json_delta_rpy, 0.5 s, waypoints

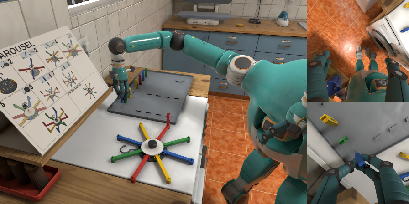R 500 -546 78, 4 3 -100, -21 98 3, 0, tips 0 -5 144, 12 14 147, -12 0 143. L 346 136 206, 0 0 -100, 0 -100 0, 126, tips 0 75 145, 12 -74 147, -12 -74 147. Base. Camera 807 272 589, -43 -73 -54, -86 51 -1

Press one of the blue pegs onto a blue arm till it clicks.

{"right": {"position": {"x": -12.7, "y": 91.4, "z": 15.4}, "rotation": {"roll": 1.7, "pitch": 2.1, "yaw": 29.9}, "thumb": {"thumb_x": 0.0, "thumb_y": 19.8, "thumb_z": -11.6}, "index": {"index_x": 0.0, "index_y": -24.8, "index_z": -11.2}, "middle": {"middle_x": 0.0, "middle_y": -9.2, "middle_z": -4.9}}, "left": {"position": {"x": -0.3, "y": 0.1, "z": 0.1}}}
